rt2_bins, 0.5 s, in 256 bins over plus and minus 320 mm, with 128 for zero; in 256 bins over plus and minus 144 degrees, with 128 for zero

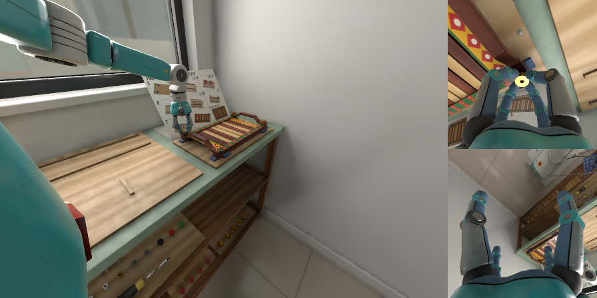R 445 -61 394, 0 0 -100, 0 100 0, 126, tips 0 -73 123, 72 0 123, 0 72 123, -72 0 123. L 463 577 61, -1 0 -100, -97 -24 1, 17, tips 0 15 122, 17 0 122, 0 -15 123, -14 0 123. Base. Head 42 32. Camera 143 60 331, 63 57 -53, 67 -74 0

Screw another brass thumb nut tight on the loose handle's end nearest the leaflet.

0 128 128 128 128 128 128 0 128 128 128 128 128 128 128 128 128 128 128 128 128 128 128 128 128 148 206 128 136 132 138 126 133 127 120 132 119 126 133 128 128 128 128 128
